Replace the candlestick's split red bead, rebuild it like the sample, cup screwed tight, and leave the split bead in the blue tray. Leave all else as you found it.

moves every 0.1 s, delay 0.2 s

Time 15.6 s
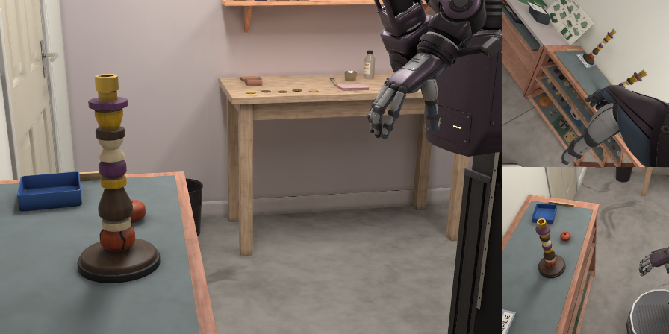C518 R564561494500600500410500457081t513490603i518589604m503590605r489590602l476588586e555482554

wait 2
Ri501500500r500491501l500498501
Rm501500500r500464495l502480506
Ri502500500m502500500r502446473l505455497
Rr502456456l506448473
Rl504466460
hold
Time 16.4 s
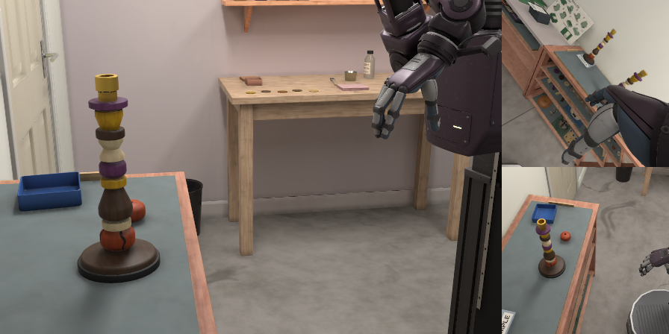C518 R564561494500600500410500457081t513490603i520589604m505590605r491537578l480544583e555482554

Rl500500487
Rr500500498l501500498
R500498500r500500498l500500498
R500492500e500492500
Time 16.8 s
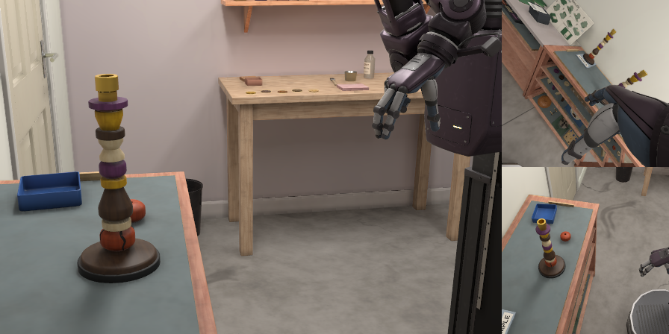C518 R564561494500600500410500457081t513489603i520589604m505590605r491533559l482532552e555482554

R501483500r500500498e500483499
R501476499e500477500
R501472499e500476502
R500473500r500500499e500476502
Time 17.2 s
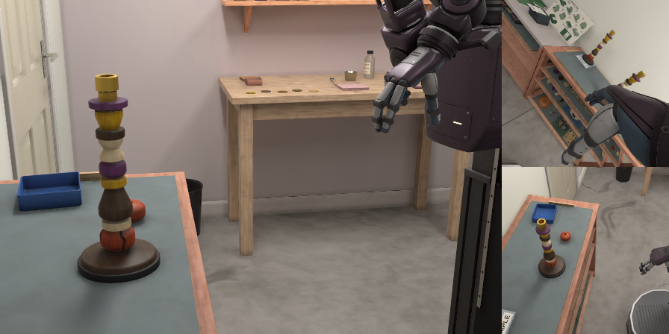C518 R564556494500600500409500457081t513489603i520589604m505590605r491533557l482532551e555476554

R500476500e500477501
R500478500e500478500
R501479499e500478499
R501478499e500478500
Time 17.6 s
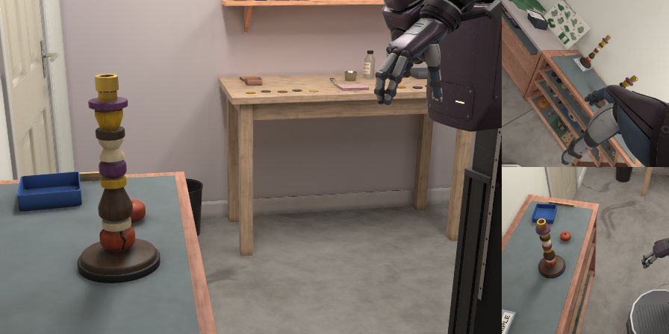C518 R564545494500600500409500457081t513489603i520589604m505590605r491533556l482532550e555467555

R501480500e500479499
R500485500e500480497
R500493500e500488496
hold
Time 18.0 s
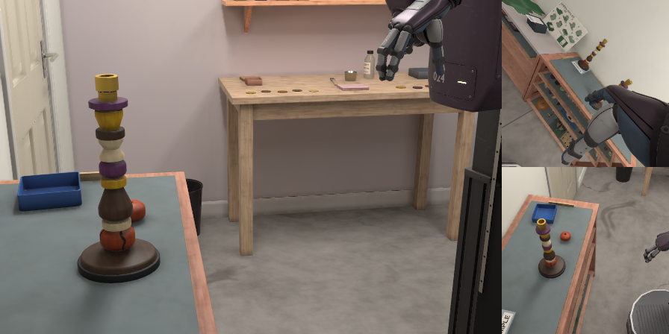C518 R564536494500600500409500457081t513489603i520589604m505590605r491533556l482532550e555458554

hold
hold
hold
hold
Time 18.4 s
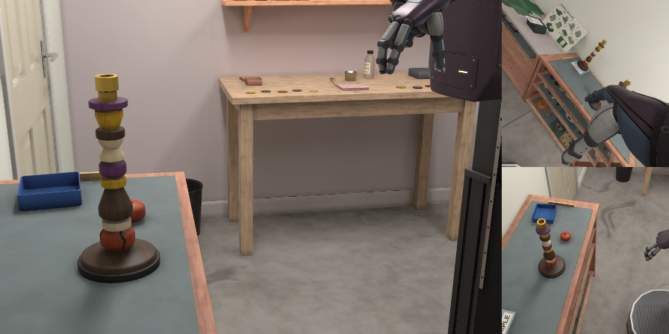C518 R564536494500600500410500457081t513489603i520589604m505590605r491533556l482532550e555457554

B506500498
B517500493
B530501488
B541501484
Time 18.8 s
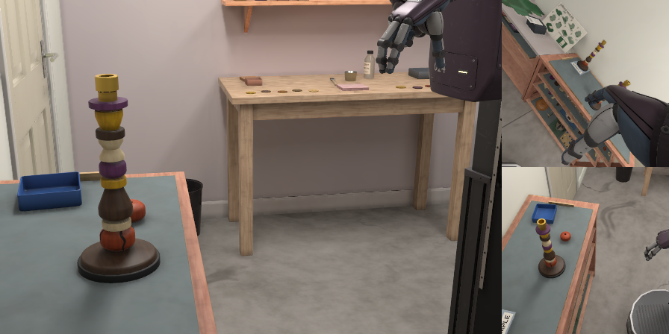C518 R562535494499600499409499458081t513489603i520589604m505590605r491533556l482532550e553457553

B550500481
B557500477
B561500475
B563500475
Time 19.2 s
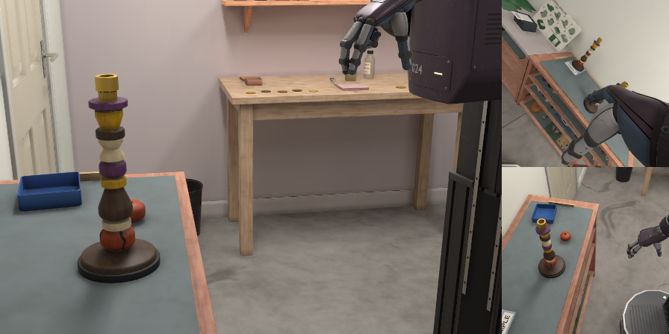C518 R543536488500600500407500462081t513489603i520589604m505590605r491533556l482532550e534457548

B563500475
B561500476
B554500478
B548500481
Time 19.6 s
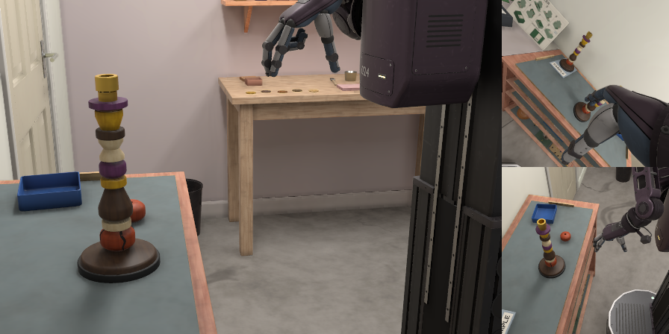C518 R514536483500600500405500469081t513489603i520589604m505590605r491533556l482532550e510457544

B538501485
B526501490
B514500494
hold
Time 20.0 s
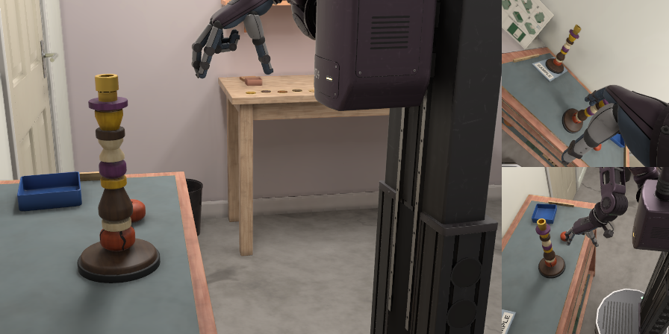C518 R491536481500600500403500475081t513489603i520589604m505590605r491533556l482532550e495457542

hold
hold
hold
hold
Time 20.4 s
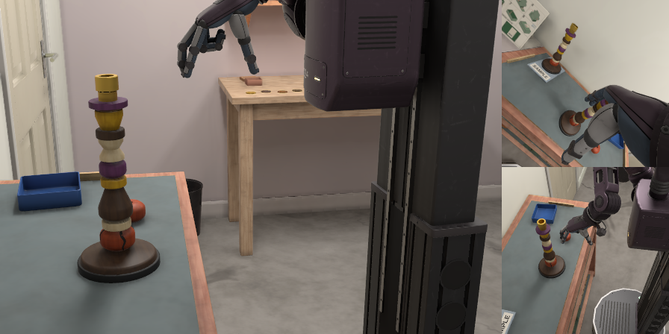C518 R492535481500600500403500475081t513489603i520589604m505590605r491533556l482532550e494457542

hold
hold
hold
R498500501500501500500t500505501i500493501m500494500
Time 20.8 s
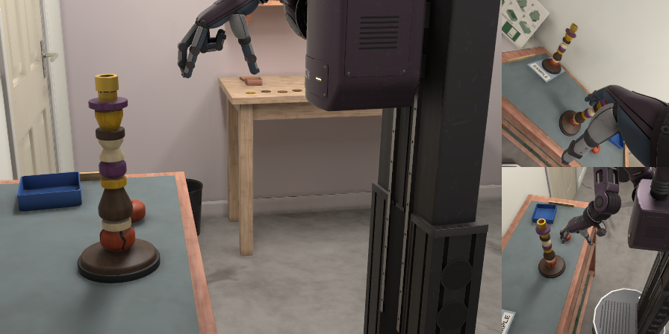C518 R491536481500600500403500475081t513489603i520589604m505590605r491533556l482532550e494457542

R493499502500503500500t500512501i500485501m500488500e491505502
R486498504500507500500t500512501m500488500e483509504
R479498506500510500500t500512500i500489500m500488500e480511506
R471498508500513500500t500505500i500496500m500495500e483509508
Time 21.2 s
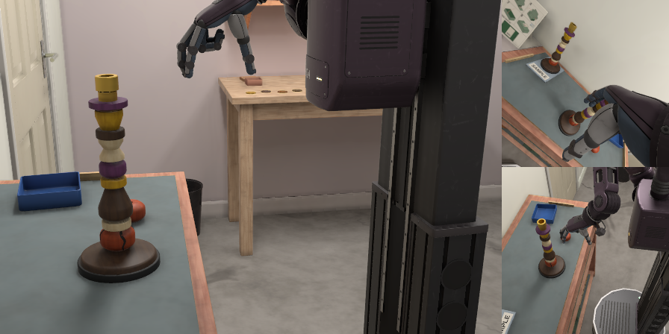C518 R488535482500600500402500480066t513499605i520576605m505579605r491533556l482532550e490458543

R466497510500515500500t500505500i500497500m500495500e495502508
R463496511500517500500t500506500i500498500m500498500r500501499e506494506
R462496511500517501500t500516499i500493500m500493499r500500498l501501498e506494504
R462496511501518501500t500505500i500497500m500497500r500500499l501500499e502498502
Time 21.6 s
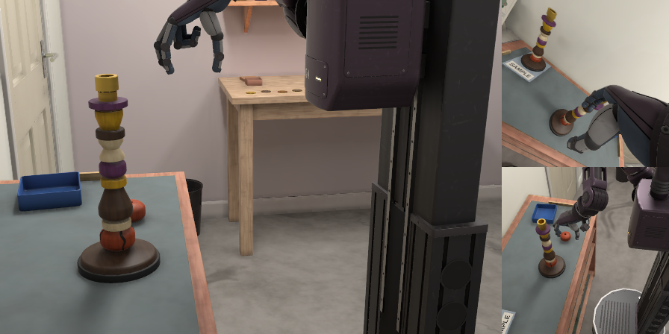C518 R476534485500600500400500497054t513506605i520571605m505573605r491533556l482532550e487460546

R462496511501518500500t500497500i500501500m500499500e498501500
R462496511500517500500r500500501l500500501e495504500
R464496511500516501500
R468497510500514501500m500501500
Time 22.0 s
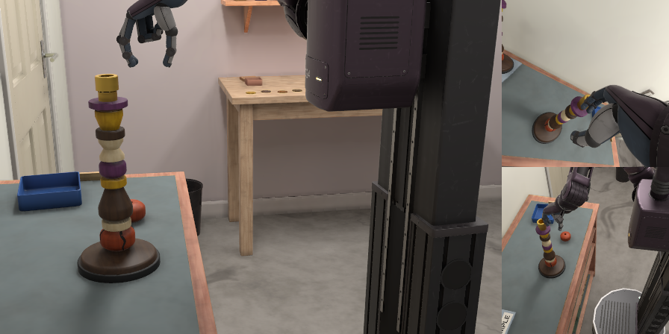C518 R460533490501600500403501522045t513511605i520569605m505570605r491533555l482533549e486460546

R475497507500512501500
R485498504500508500500
R492499502500504501500
R497499501
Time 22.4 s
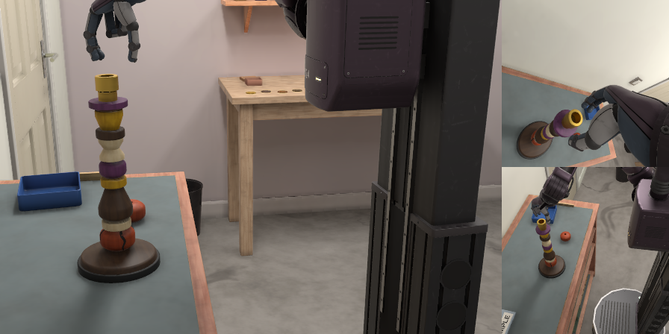C518 R448532494500600500409500541050t513508604i520570605m505571605r491533556l482533550e483463546

R499499500500501500500
hold
hold
hold
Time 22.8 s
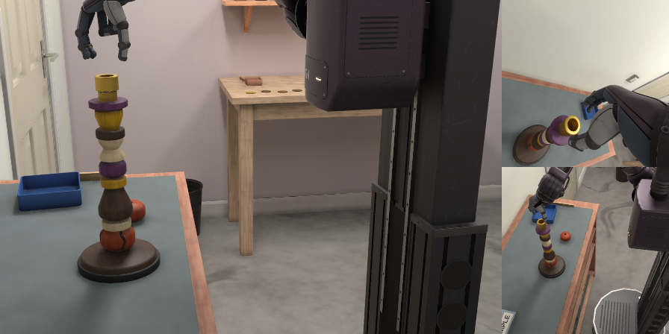C518 R446531494500600500410501543050t513508604i520570605m505571605r491533556l482533550e482463546

hold
hold
R502500499
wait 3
R501504500
R501510500t500505500i500495500m500495500
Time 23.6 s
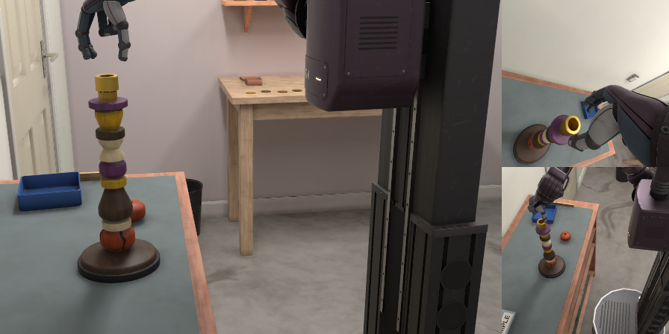C518 R446531494500600500410500543050t513508604i520570605m505571605r491533556l482533550e483463546

R500518501
R500522501501500501500t500505500m500495500e490510496
R500519500t500504500i500495500m500495500e489510498
R501513499t500504500i500495500m500495500e491509499
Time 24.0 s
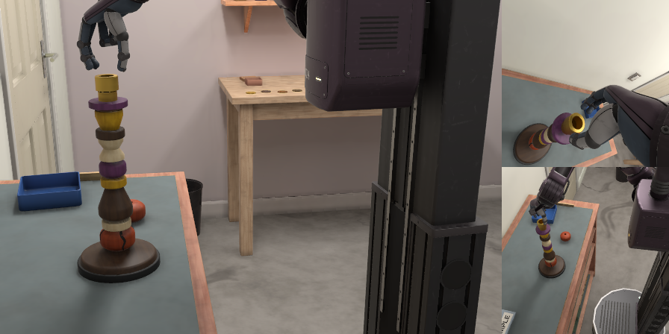C518 R446539495500600500410500543040t513513605i520566605m505566605r491533556l482533550e480466545

R501507500t500504500i500495500m500495500
R501503500t500504500i500494500m500498500
Rt500504500i500499500m500501500
R502501499t499500500i500499500m500499500
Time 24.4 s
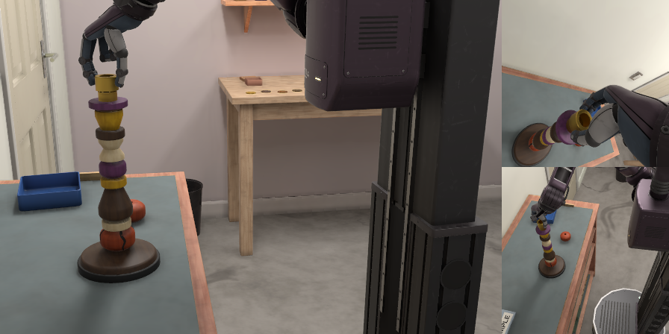C518 R446542495499600500410499543032t513517605i520561606m505562605r491533556l482533550e478468545

Rt500509498i499494498m500494498r500500499l500500499
Rt501519495i499488497m500489497r500500497l500500498
Rt503526491i498485496m500486495l501500498
Rl501500498
Rt502526492r500500498l501501498
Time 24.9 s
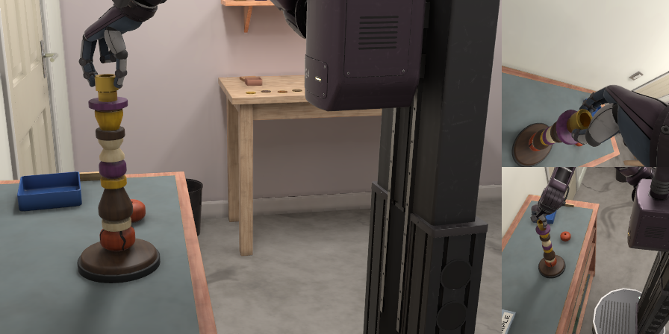C518 R446542495499600500410499543028t513519604i520560605m505561605r492533553l482533547e478468544

Rt502525492i498485496m499487496r500500498
R501500499500499500500r500500498l500500498
R501501499500496500500
R502502500500491500500r500500498l500500498e502496505
R502502500500483500500
R501501499500475500500
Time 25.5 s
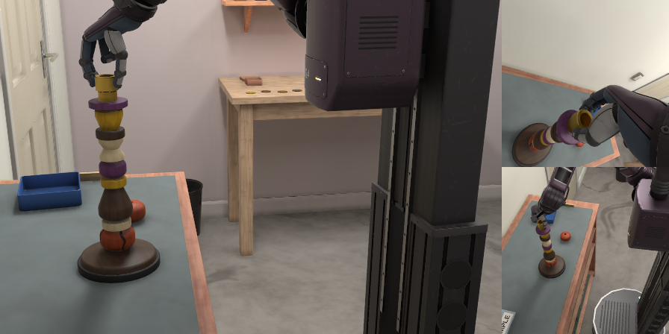C518 R446542495499600500407499538028t514519604i520559605m504560605r492533550l482533545e478468545

R501501499500468499500t499525491m501488496r500501498l500501498
R502502499500464499500e483510537
R502502498500459500500e478518544
R501502498499454500500
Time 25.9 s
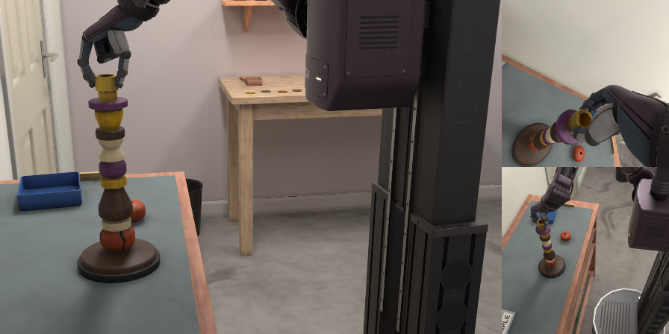C518 R446542495500600500400500504028t515519604i519560605m504559605r492534549l482534544e474468556

R502502499500450499500
R502502499500447499500t500526492i499486497r500501499l500501500
R502501499500447500500e488525536
R502501499499450500500
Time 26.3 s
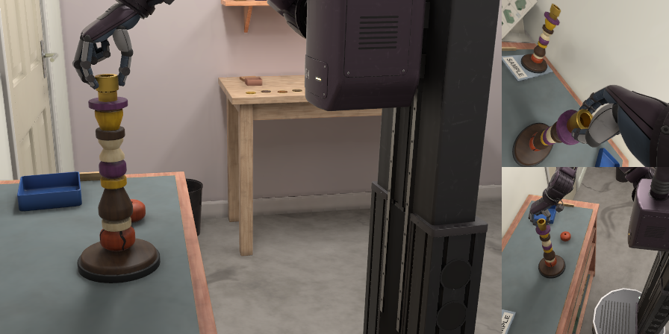C518 R446542495500600501424501435028t512519604i520559605m505560605r492534548l482535543e467477574

R501501498499464500500
R501501499499483500500
hold
hold
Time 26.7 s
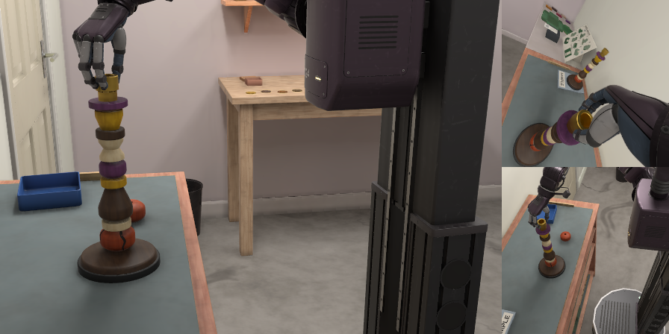C518 R446542495500600499464499407028t511518604i521558606m505560605r492535547l482535543e463486581

R500500499501501500500t504524493i498489497m500489497r500501500
R500500499501502500500t502511498i499495499m500495499
R500499499500504500500t500499500i500501500m500501500r500499500
R500500499500508500500t500498500i500503500m500503500r500499500
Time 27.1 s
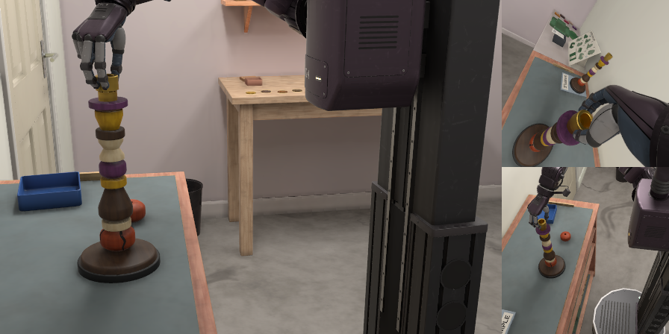C518 R446542495500600500463500407029t511518604i521558606m506560605r492536547l482535543e463485581

R500500499500523500500t500496500i500505500m500504500e506485491
R501500499501539500500t501496500i499507500m500506500r500500502l500500501
R502499499501549500500m500502500r500499505l501498504
R502499498500555501500t502499500i499502500m500501500r500499504l500499503
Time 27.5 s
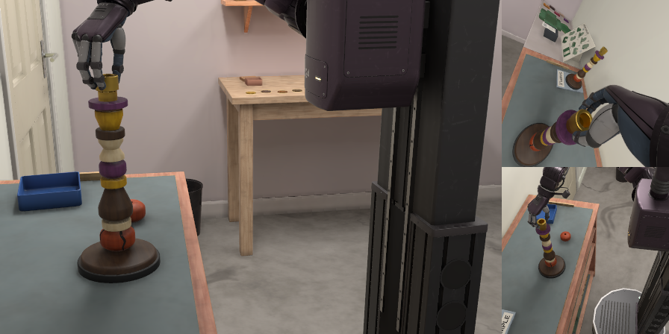C518 R445542495500600500444500417035t510515604i521562606m506563605r492535547l482535543e466480578

R501499499500557501500l500498504e514479453
R500499499500558501500t501501500r500500502l500500502
R501500499500556500500e520484446
R502500499501550500500t500501500i500498500m500499500r500500504l501499503e524486448
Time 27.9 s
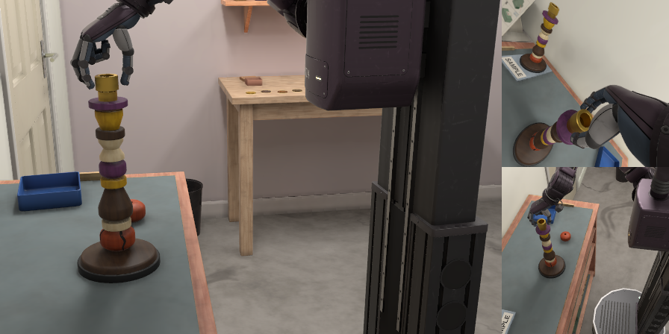C518 R446542495500600500402500479040t512513604i520565606m506565605r492534551l482533547e471471560

R502499499501536500500t500505500i500494500m500495500
R502499499500520501500
R501500501500506500500t500505500i500494500m500495500
R501500501500498500500t500504500i500499500m500500499
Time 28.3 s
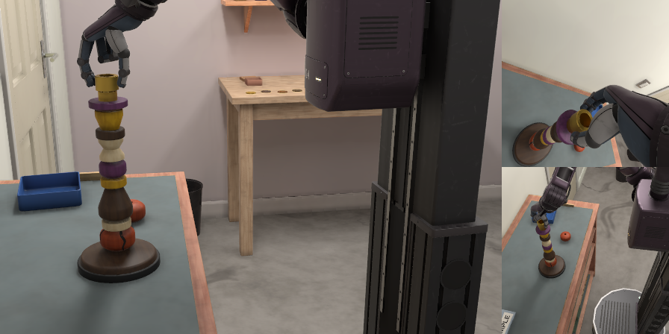C518 R446542494500600500409500540035t512515604i520562606m506563605r492534555l482532550e478468545

R501500500500483500500t500505499i500496499m500497499e499496512
R502500500500462500500t501515497i499492498m499493498r500500498l500500498
R502500500500447500500t502524492i498486496m499488496e482506550
R501500501500442500500t502526492i498486496m499487496r500500497l501500498
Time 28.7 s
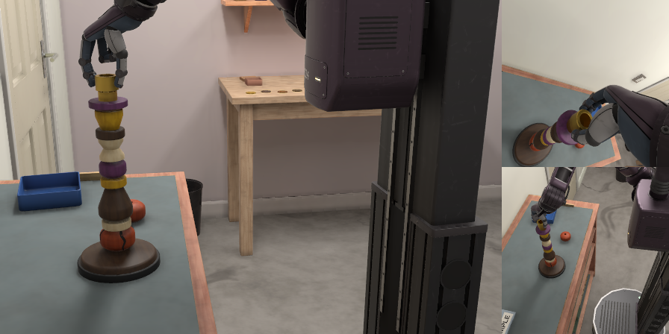C518 R446542494500600500404500528031t513518604i520560606m506562605r492534556l482532550e477467551

R500500501500441499500i498484496m500486496l501500498
R501499500500442500500t500525492r500500498
R501499499499444500500t499526491i499485496r500500498l500500498
R501500499499447500500m500488496r500500498l500500498
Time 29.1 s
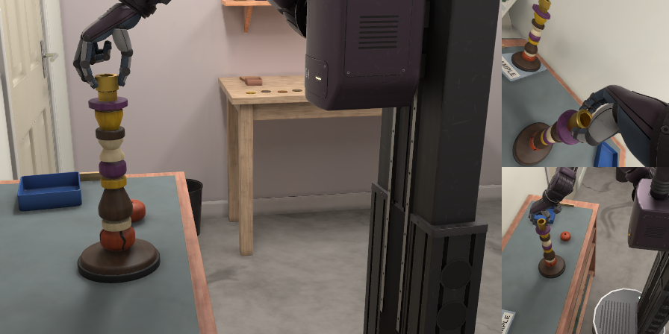C518 R446542495500600501420501440028t514519604i520559606m505560605r492534552l483532547e468475572

R500499499499459500500t500515496i499492498m500493498r500500499l500500499
R500499499499479500500t501501500i499500500m500499500r500500501l500500501
R500500499500496500500t501498500i499502500m500502500
R501500499500504500500t500497500i499504500m500504500
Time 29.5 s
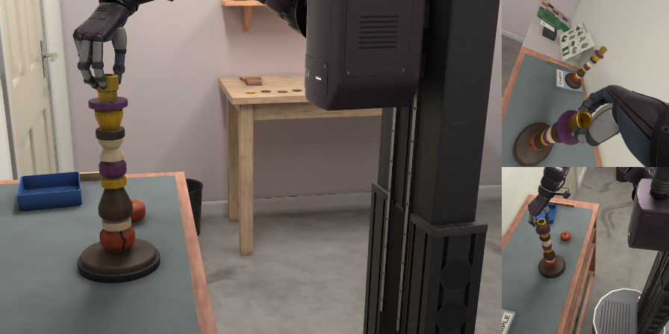C518 R446542495500600500462500407029t514518604i521559606m505560605r492533551l483533546e463485581

R501500499500514500500t499496500i499506500m500506500r500500501l500500501
R501500499500530500500m500504500r500500502l500500501
R501500499501543500500t498498500i500503500m500501500l500500502
R502499498500551500500t499500500
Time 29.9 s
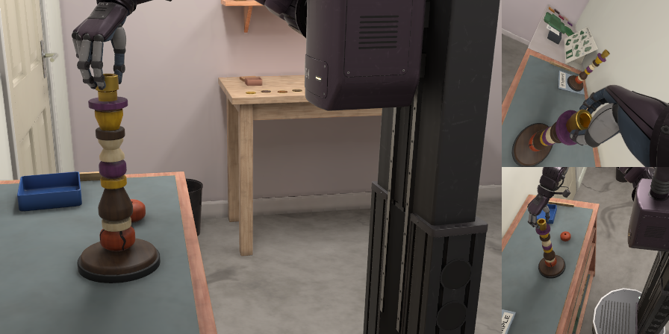C518 R446542495500600500451500413038t514514605i519564606m505565605r492533552l482532547e466480579

R501499498500557500500i501500500r499500501
R501499499500558500500r499500501l500500501
R500500499500557500500
R501500499501553500500r500500501e520487448
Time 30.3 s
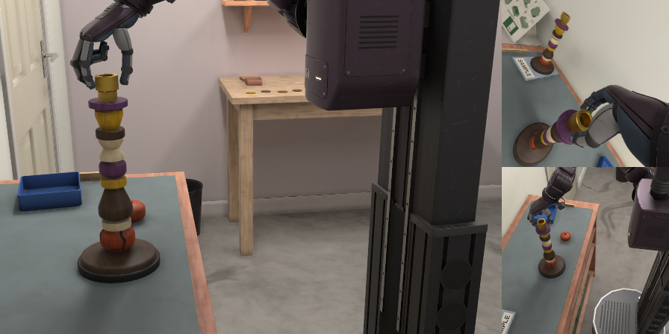C518 R446542495500600500405500468039t513513605i520566606m505565605r492533554l482532549e471471563

R502500499501545500500t499505500i500494500m500495500e524487451
R503499499500530501500
R502499500500514501500t500505500i500494500m500495500
R501500501500502500500t500505500i500498500m500499500
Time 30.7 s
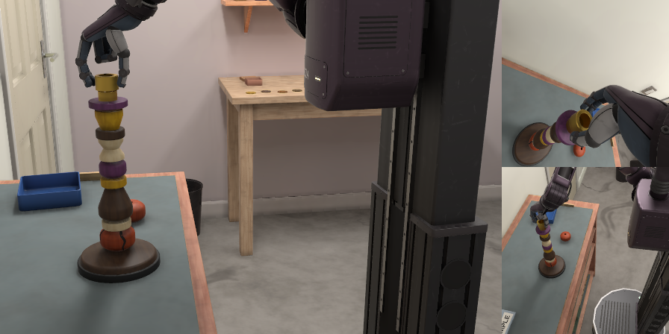C518 R446542494500600500408500540033t512517605i520562606m505563606r492533555l482532550e478467545

R501500501500494500500t500501499i499497499
R501500500500474500500t501511497i499493498m500495498r500501499l500500499e498496519
R501500500500455500500t501521494i498488497m500490496r500500498l501500498e488502540
R502499500500444500500t502528491i498486496m500487495r500500497e479512554
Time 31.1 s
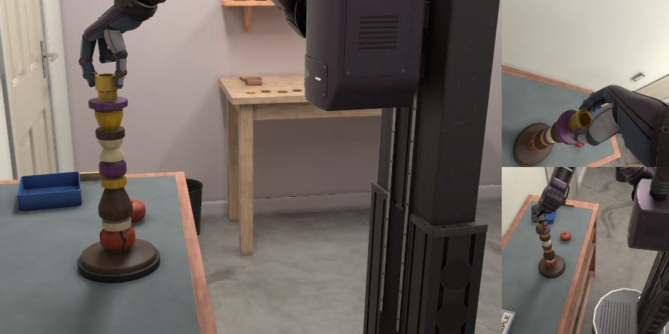C518 R445542494500600500404500529031t513518604i520560605m505561605r492533555l482532550e478467548

R501499500500442499500l501500498
R501499500500442500500t501526492r500500498l501500498
R501499500500443500500r500500498e485523546
R501499499499446500500t501526491m500488496r500500498l500500498
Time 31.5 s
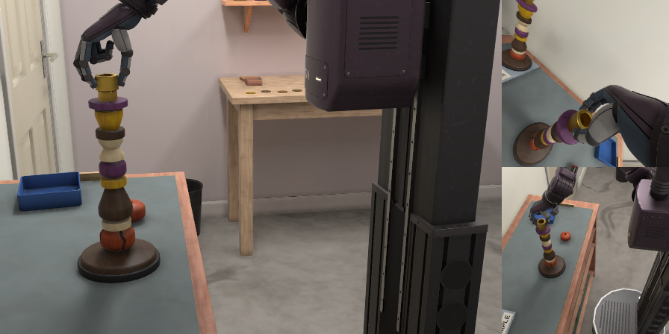C518 R446542495500600501413500451028t514519604i520559605m505560605r492533552l483532547e470473569

R500499499499451500500t501522493i499488497m500489497e482538530
R500499499499467500500t500510498i500495499m500496499l500500499
Rt500499500i500501500m500501500r500500501l500500501
R501499498500500500500t499497500i499503500m500503500
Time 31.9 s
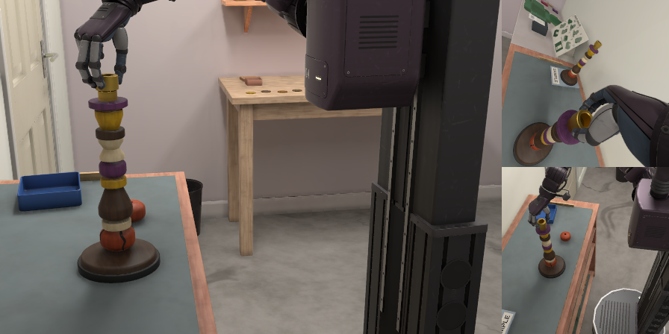C518 R446542495500600500459500409028t514519604i520559605m505561605r492533550l482533545e463485582

R501499498500507500500t499496500i499505500m500505500
R501500499500521500500
R501500499500538500500i500502500m500501500
R502500499500549500500t500498500r500500501l501500501
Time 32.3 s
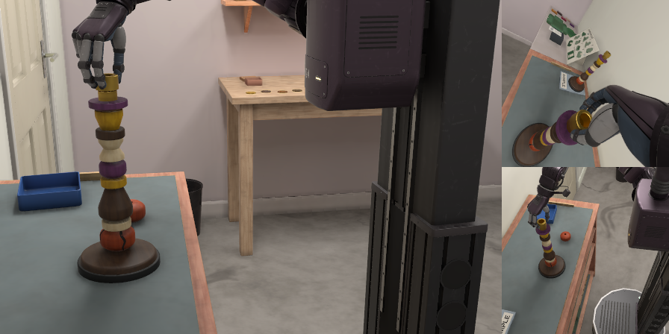C518 R446542495500600500452500412037t513515605i519564605m505565605r492533551l482533546e464483580

R502499498500555500500r500500502l500500501
R501500499500558500500t499499500l500500502
R500500499500560500500r500500502l500500502
R501500499501557500500t499506500i500495500m501495500r500501503l500500502e520484444
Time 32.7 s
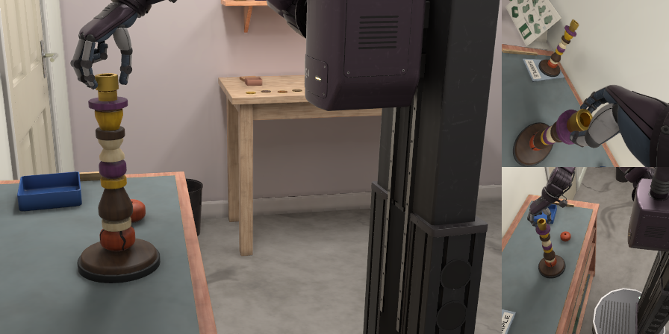C518 R446542495500600500409500458039t513513605i520565605m505565605r492533553l482532547e469473566

R501499499501553500500e526483444
R502499499501540501500i500495500m500495500
R502499499500520501500t501500500i500495500
Rt501506499i500497500m500496499r500500499
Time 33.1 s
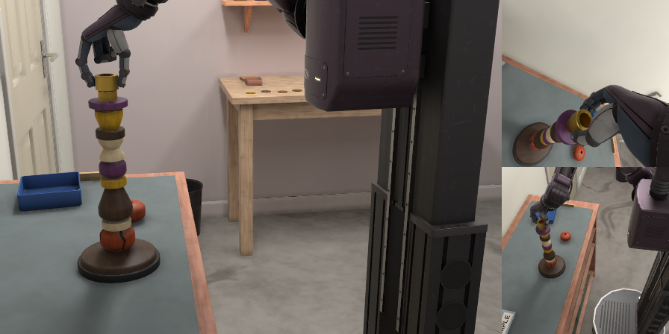C518 R446542495500600500408500539032t512517605i520561605m506562606r492534556l482532550e477468546

Rt502516496i499492498m500490497r500500497l500501499
Rt503526492i499489497m500487495l501500498
Rt502527491i498488496m499487495
R502499500500496500500t502527491i498486496m499486495r500500498l501500498
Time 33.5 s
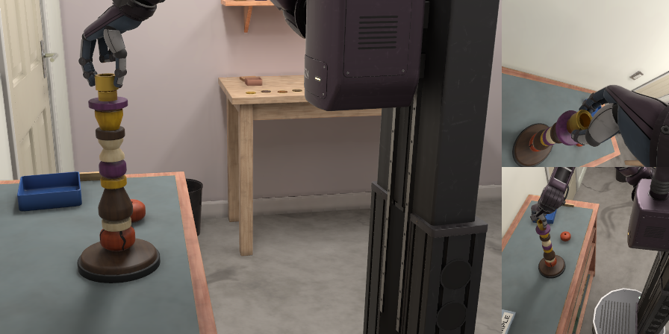C518 R445542495499600500410500543029t513518604i520559605m506560605r492534554l482533549e478468545

R502499500500478500500r500500498l501500498
R502499501500457499500r500500498e493497537
R502499501500444499500r500500498l500500498e482508553
R502500501500441500500
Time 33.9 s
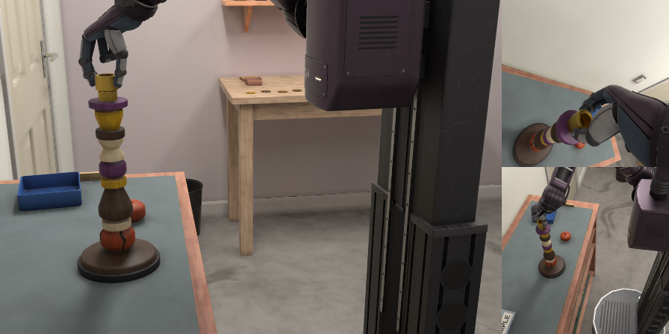C518 R446542494500600500403500524028t513519604i520559605m505560605r492534552l483533547e476467552

R502500501500441500500t501526491m500485495r499500498l500500498
R502499500500442500500
R501500500499445500500t500526491r500501498l500501499
R501499500499449500500t500525492i498487496m500486495
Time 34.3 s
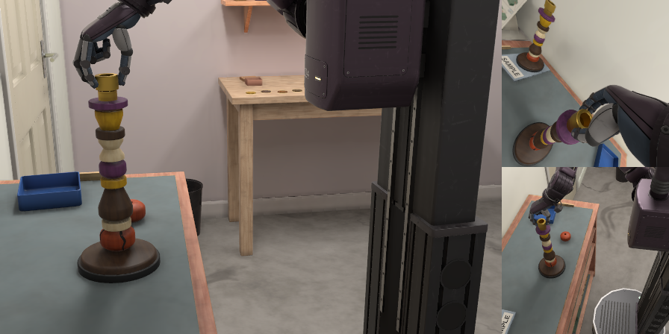C518 R446542495500600501422501437028t513519604i520559605m505560605r492534549l482533544e468475573

R501499499499463500500t500512497i499494499m500493498
Rt501500500i500501500m499500500r500499501l500499500
R501500499500498500500t500498500i500502500m500502500
R501500499500504500500t500496500i500504500m500505500
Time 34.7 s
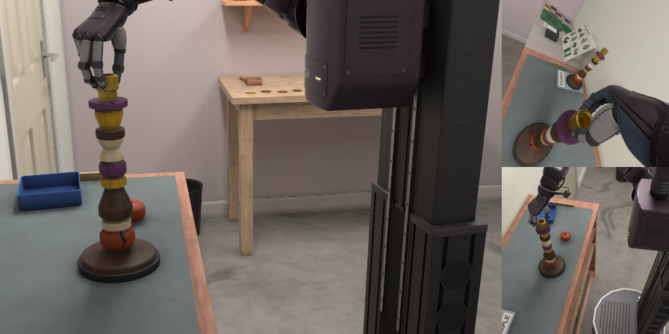C518 R446542495500600500463500407030t514518604i520560605m505560606r492534548l482534544e463485582

R501500499500517500500t499495500i500505500m501505500r500500502l500500501
R501500499501534499500r500500502l500500503
R502499499501546500500t499498500i500502500m500501500r500501504
R502499498500552500500r500500504l500501503
